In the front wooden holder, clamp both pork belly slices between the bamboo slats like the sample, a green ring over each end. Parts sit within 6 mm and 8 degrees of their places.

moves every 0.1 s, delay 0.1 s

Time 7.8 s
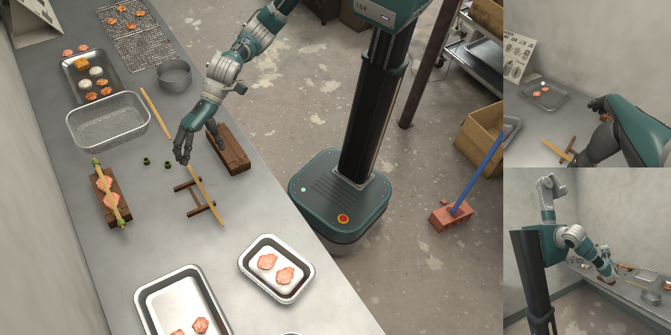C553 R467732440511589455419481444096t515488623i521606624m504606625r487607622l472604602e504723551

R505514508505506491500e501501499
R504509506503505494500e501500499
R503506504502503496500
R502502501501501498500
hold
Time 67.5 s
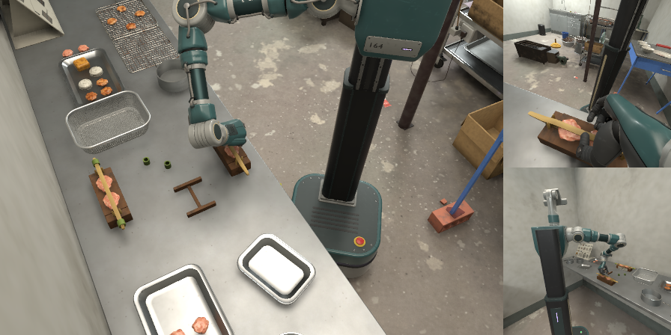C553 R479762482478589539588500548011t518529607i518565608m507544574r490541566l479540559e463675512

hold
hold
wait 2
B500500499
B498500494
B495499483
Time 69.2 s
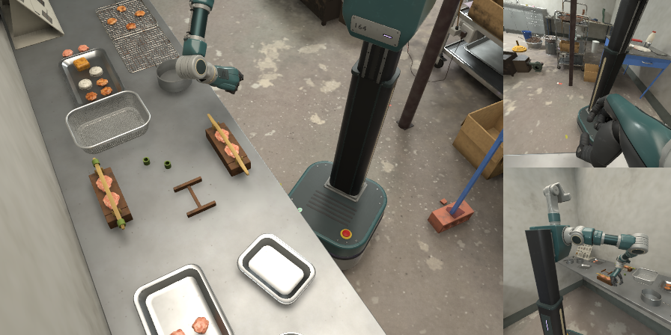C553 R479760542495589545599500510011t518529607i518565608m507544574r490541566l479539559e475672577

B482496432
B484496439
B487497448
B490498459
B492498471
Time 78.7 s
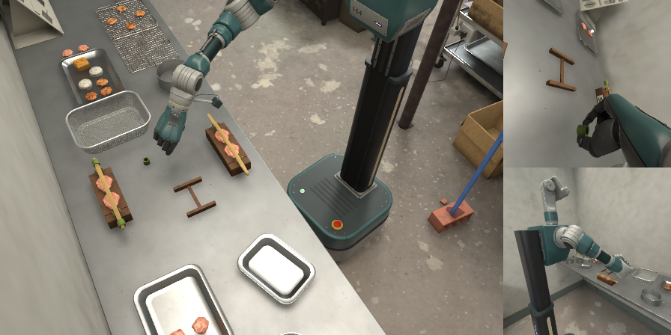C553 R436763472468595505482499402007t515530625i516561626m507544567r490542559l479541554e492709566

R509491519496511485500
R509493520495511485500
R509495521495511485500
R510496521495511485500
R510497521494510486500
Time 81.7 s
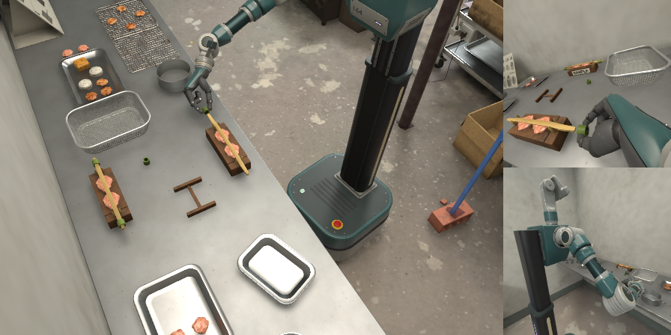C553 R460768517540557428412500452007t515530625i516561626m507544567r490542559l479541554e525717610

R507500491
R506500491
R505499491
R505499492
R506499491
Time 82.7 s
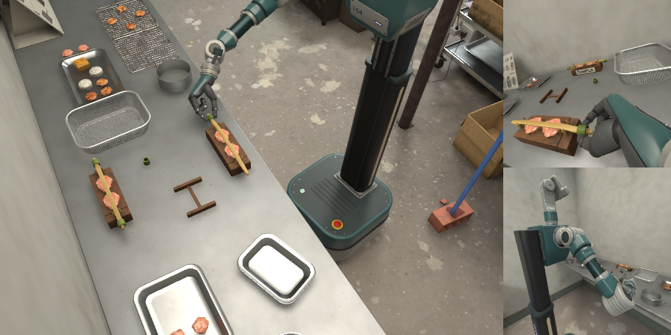C553 R464768508538557427412500453007t515530625i516561626m507544567r490542559l479541554e525718609

hold
hold
Rt501503499i500497499
Rt500499500i500499500
Ri500501500
Rt500498500i500502500
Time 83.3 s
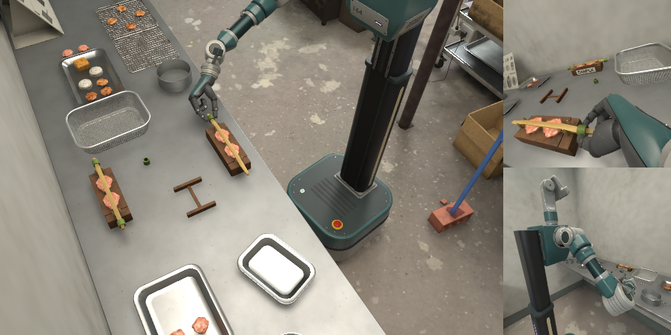C553 R464768508538557427412500453009t516529625i516562626m507544567r490542559l479541554e525718609

Rt500498500i500503500
Rt500497500i500503500
Rt500495500i500507500m500500502r500500502l500500502
Rt499497500m500499504
Ri499504500m500498504
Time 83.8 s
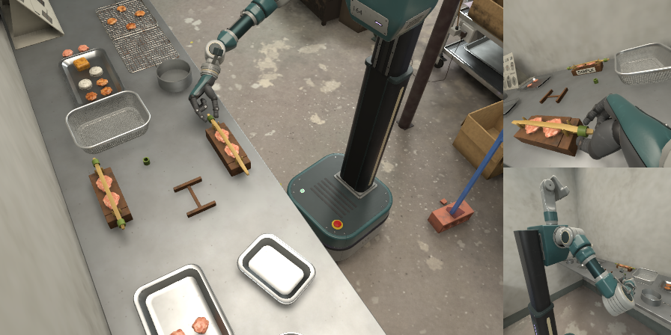C553 R464768508538557427412500453016t515525625i516567626m507544568r490541560l478541555e525718609

Rm500499504r500500502l501498503
Rr500500502l501498503
Rr500500502
Ri500499499m500501502r500500502l500500502
Rr500500502
Rl500500501
Rr500499501
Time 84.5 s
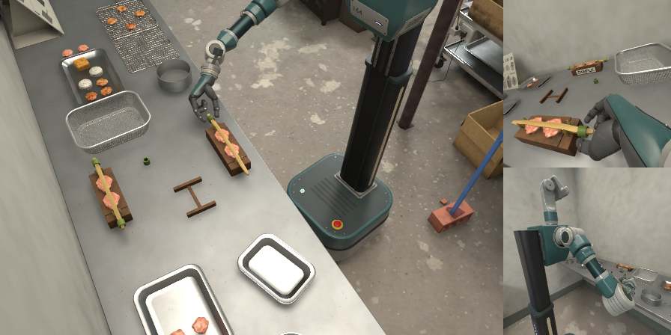C553 R464768508538557427412500453017t515524625i515569625m507543574r490541565l478539559e525718609

Rr500499501
R500496502
R498489506e496491508
R493483506501504501500e491483512
R487478501502509501500e484476513
R485480494503511501500i500501500e478474509
R486486490502509501500e476477503
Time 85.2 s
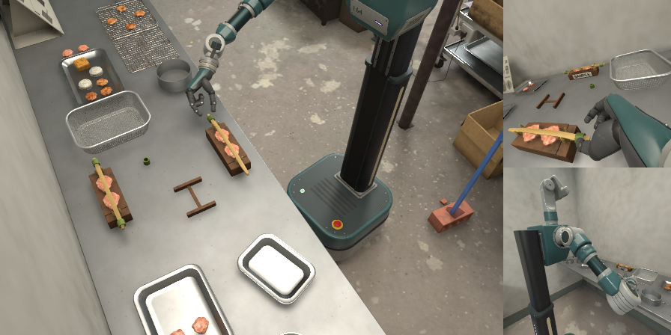C553 R460761510532559425408500461017t515524625i515569625m507543574r490540566l478539559e518708614

R488492489501508501500e477481498
R489494489502507501500e484489496
R491494488501507501500e497506492
R489494485501508500500e513528485
R482495481503512500500e523547471
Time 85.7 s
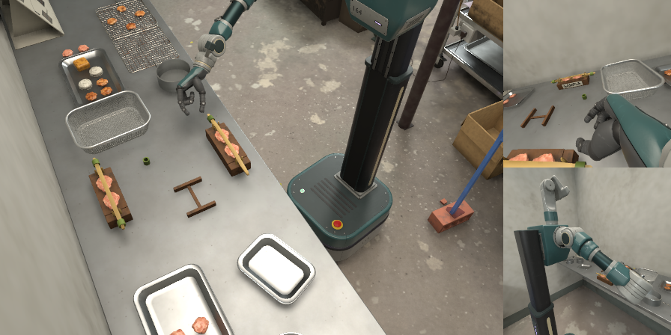C553 R453758505521561424404499473018t515524625i515570625m507543574r490540566l478539559e512704612

R474497476505516501500e523552456
R470498472505519501500
R470499470505519500500
R470501469505519500500
R470502468505519500500
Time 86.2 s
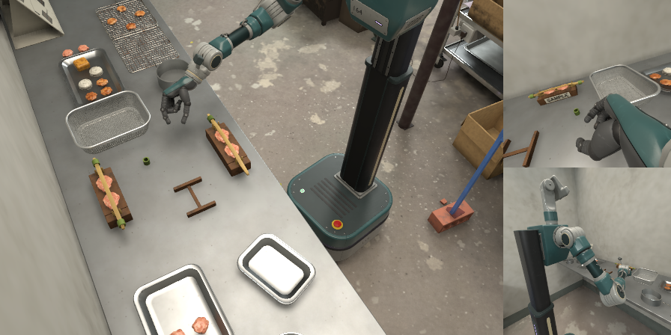C553 R438757492500566425400500500018t515524625i515570625m507543574r490540566l478539559e522728588

R470504468505519500500
R471507468506519500500e495503432
R473512469506518499500e490494438
R477516472505517499500e485487449
R486518481504514499500e486487466
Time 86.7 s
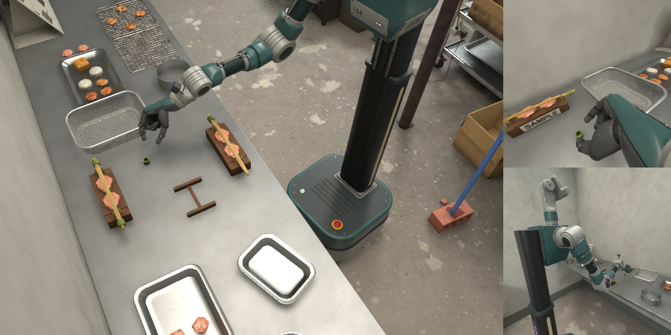C553 R419761475475573436407500537018t515524625i515570625m507543574r490540566l478539559e518731548

R494517490503510500500e490490480
R499510497e494494491
Re497497496
R501499500500501500500
R501499499
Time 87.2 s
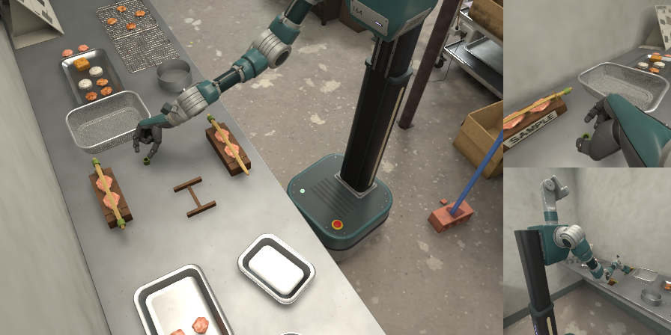C553 R415767471468575442412499548018t515524625i515570625m507543574r490540566l478539559e516729543

hold
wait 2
R501499501
hold
hold
R502500500
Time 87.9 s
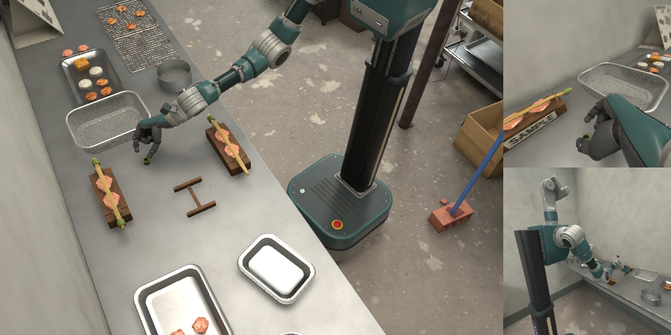C553 R415767471468575442413500549018t515524625i515570625m507543574r490540566l478539559e516729543

R502507500500499500500e495499504
R503514500e492497506
R502517501e494497502
R502516500
R503513500
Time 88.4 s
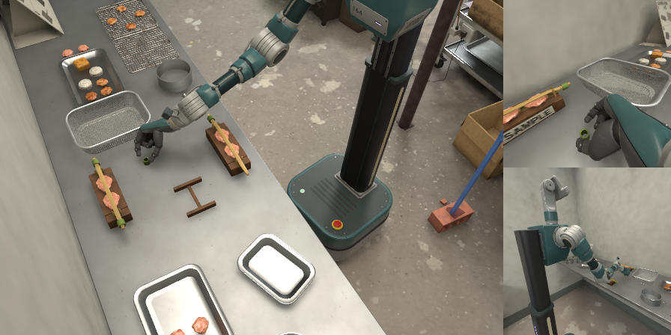C553 R415773471468575442412500548018t515524625i515570625m507543574r490540566l478539559e514728544

R502509500
hold
hold
R502499500
Rt501506500i500496500
hold
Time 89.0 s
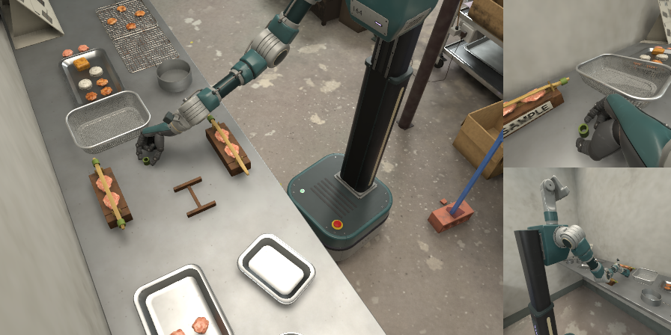C553 R416776471468575442412500548017t515525625i515569625m507543574r490540566l478539559e515728543

Rt500506500
Rt500505500i500496500
Rt500504500i500496500
Rt500505500i500496500
Rt500501500i500499500
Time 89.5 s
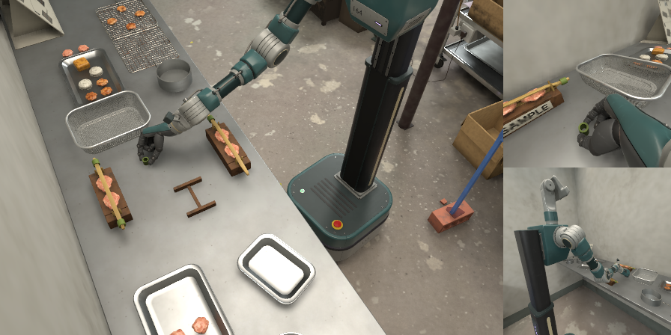C553 R416777471468575442412500548007t515532625i515565625m507543574r490540566l478539559e515728543

Rt500505498i500495499m500500499r500500499l501500499
Rt500505498m500500497r500500497l501500497
Rt500507498i501493498
Rm500500497r500500497
Rm500500497r500500497l500500498
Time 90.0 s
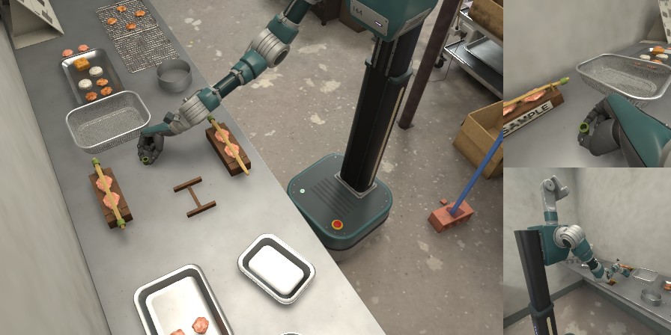C553 R416776471468575442412500548006t515533624i515564625m507543571r490540563l479539557e515728543

Rm500500497l500500498
R501496500m500500497r500501498l500501498
R501490500
R501485500501499500500
R502483499503498499500
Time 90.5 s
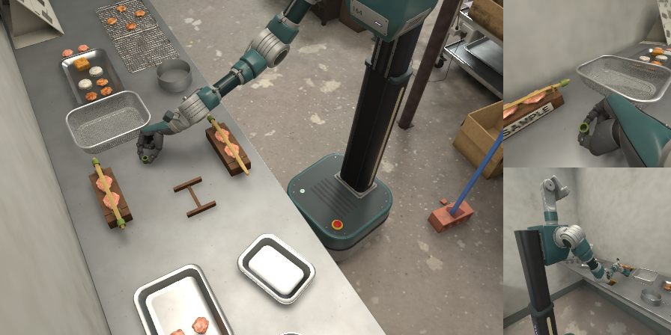C553 R416773471469575442412500547006t515533624i516564625m507543567r490541560l479540554e515728544

R504479498507495497500
R508472495511492495500
R516470493514490494500t501507499m500501499r500501499l500500499
R524474490515490494500
R530481488516490494500e492494496
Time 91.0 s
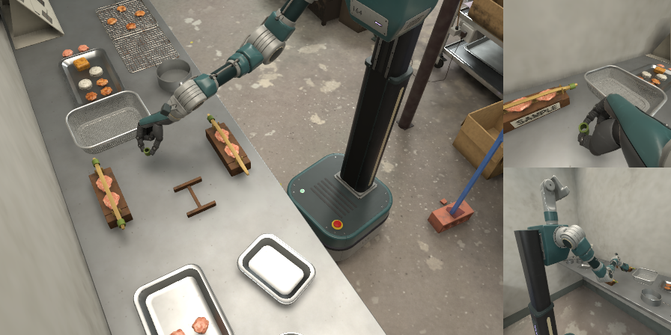C553 R422761469482588455406499535006t515533625i516564625m507544566r490542559l478540554e511726545

R533486487516489495500
R533490487516489496500
R535494486516489496500
R536495486516489497500
R536497486517489497500
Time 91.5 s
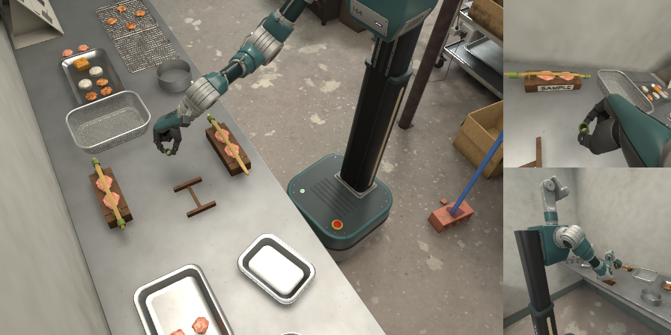C553 R441757463496598481401499516006t515533625i515564625m507544566r490542559l478540553e510724541

R536498486517489498500
R536499486517489499500
R536498486516490500500
R537499486516490500500
R537500486517489500500e504494481
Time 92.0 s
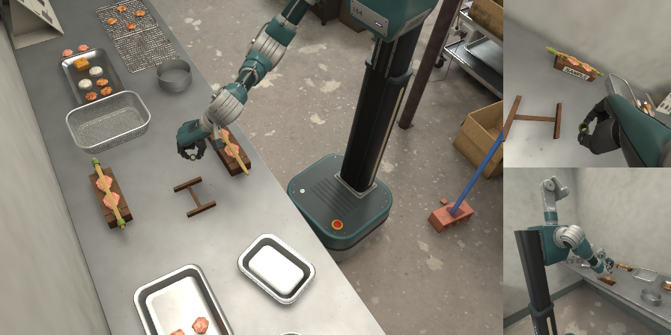C553 R459757457498599511400498496006t515533625i515564625m507544566r490542559l478540553e513723531

R537499486517489501500e505493480
R537499487517489502500e508494479
R538500487516490503500t502506498e511495478
R538501486516490504500e512495478
R538502486516489504500e508492478
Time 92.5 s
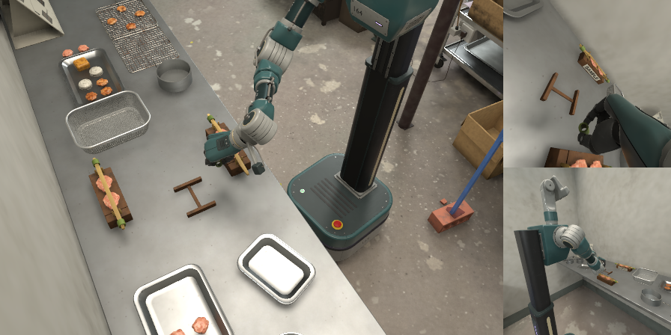C553 R476757451490592537402498479006t515533625i515564625m507544566r490542559l478540553e516721523

R538505487516489504500e504488478
R537507488516490505500e505485476
R535513489515490506500e509486475
R532519490514489506500e513488475
R524522493513491505500e515489478
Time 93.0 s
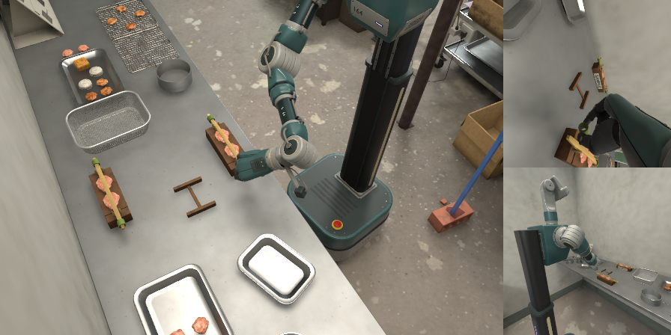C553 R495761446472576559409498459006t516533625i515564625m507544566r490542559l478540553e520715511

R514520496510493504500e513491482
R506514498505496503500e508495489
R502506500502498501500
hold
hold
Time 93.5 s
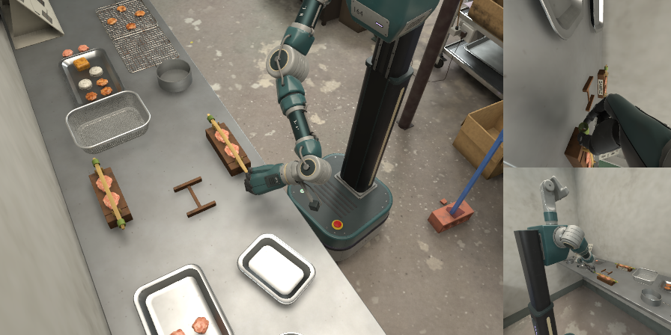C553 R499768444462566565413499451006t516533625i515564625m507544566r490542559l478540553e525712503

R499500505499500500500
R497501509499499500500
R496500511
R496499510
R496499509
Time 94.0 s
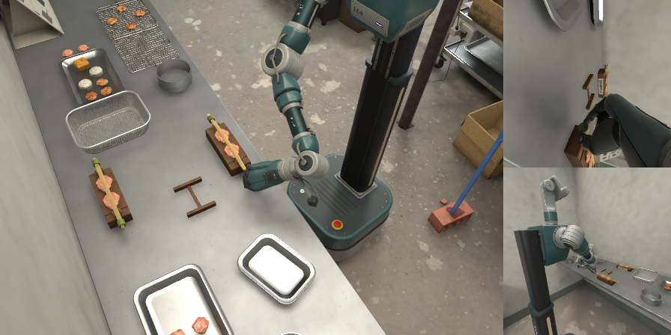C553 R498769447462566564413499450006t516533625i515564625m507544566r490542559l478540553e522713506

R496500509
R496500509
R496500509
R496499509
R497499508
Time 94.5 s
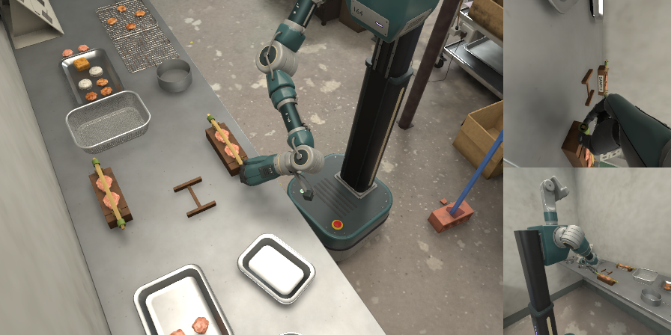C553 R495769452462566564413499450006t516533625i515564625m507544566r490542559l478540553e518714511

R498500505
hold
hold
hold
Rt500503499i500497499
Rt500499500i500499500
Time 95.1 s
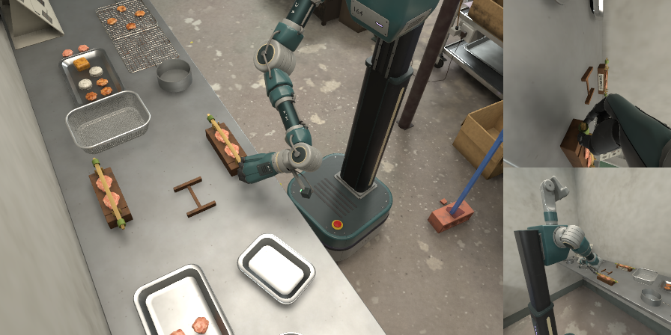C553 R494769454462566564413499450006t516533625i515564625m507544566r490542559l478540553e517715513

Ri500501500
Rt500499500i500502500
Rt500498500i500503500
Rt500497500i500503500
Rt500493500i500505500m500500502r500500502l500500502
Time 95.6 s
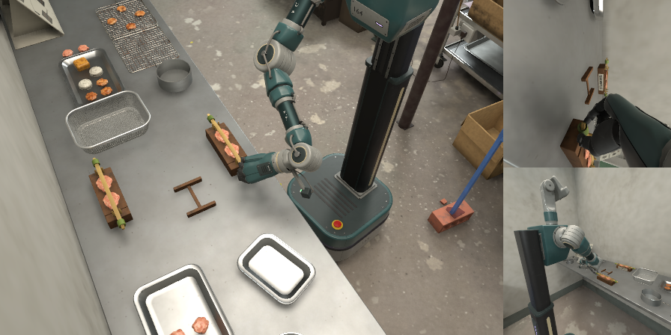C553 R494769454462566565413499450010t516531625i515567625m507544566r490542559l478540553e517715513

Ri500502500r500498503
Rm499500506r500498504
Rr500498503l500500502
R502496498m500499505r500500502
R504491494m500500502r500500502
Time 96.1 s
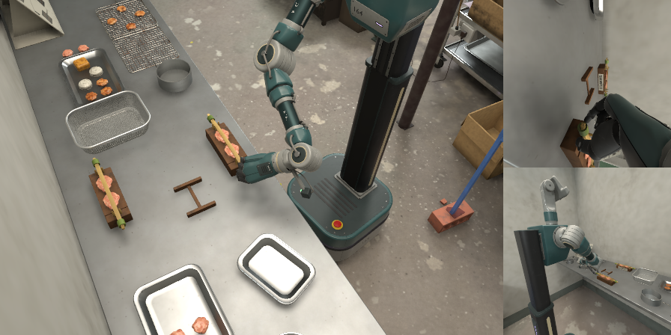C553 R494768453462566565413499450017t515525625i515570625m506544572r490540563l478540556e517715513

R506486492m500500502r500500502l500500502
R508484492r500500502
R509482493l501499503
R510479494e495487491
R513477494499499500500l501499501e482466482
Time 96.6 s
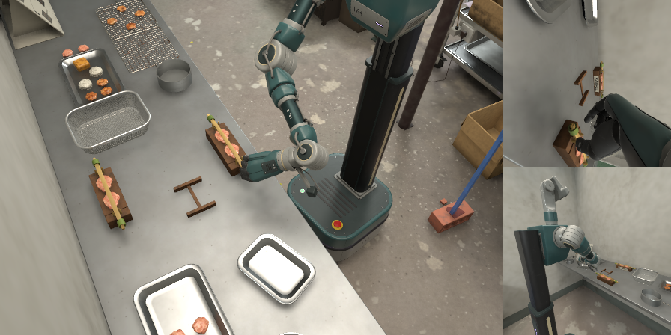C553 R497761450462566564413499450017t515524625i515570625m506544574r490540566l478540559e517713510

R514476496e474444474
R512475499500501500500e479441474
R512475501e489451479
R512477501e495463485
R510482500e499473488
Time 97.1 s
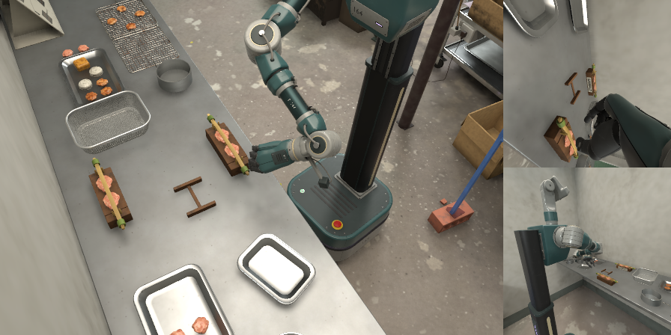C553 R504747449461567564414498450017t515524625i515569625m506544574r490540566l479539560e508686498

R506490500e501485492
Re501496497
hold
hold
hold
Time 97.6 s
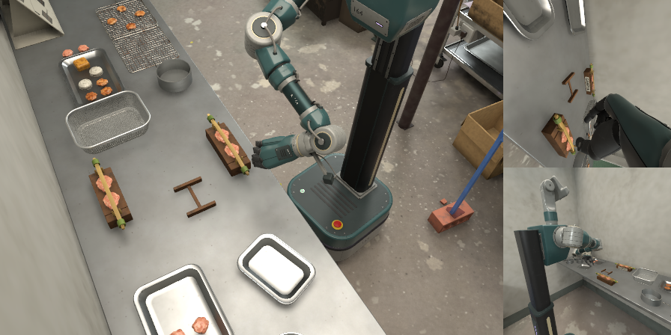C553 R505745448462567564413498450017t515524625i515569625m506544574r490540566l479539560e508682496

hold
hold
hold
hold
hold
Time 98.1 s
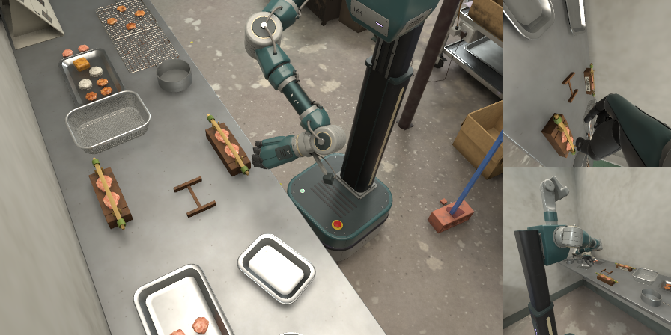C553 R505745448462567564413498450017t515524625i515569625m506544574r490540566l479539560e508682497

hold
hold
hold
hold
hold
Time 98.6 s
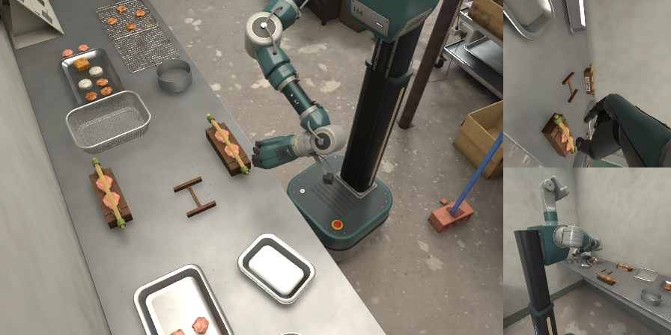C553 R505745448462567564413498450017t515524625i515569625m506544574r490540566l479539560e508682497

done
